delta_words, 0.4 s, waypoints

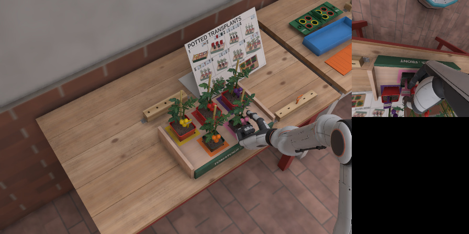R 293 1203 841, -28 18 94, -34 90 -27, 12, tips 21 41 177, 23 87 178, 9 62 96, -14 59 86, -30 58 77. Base. Camera 2119, 0 82 58, 100 0 0

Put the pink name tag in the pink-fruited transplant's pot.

R right 2 up 5 away 1 tipnear 9 tipleft 1 open 5t500497500i499504500m500500500r500500500l500500500 B500500500
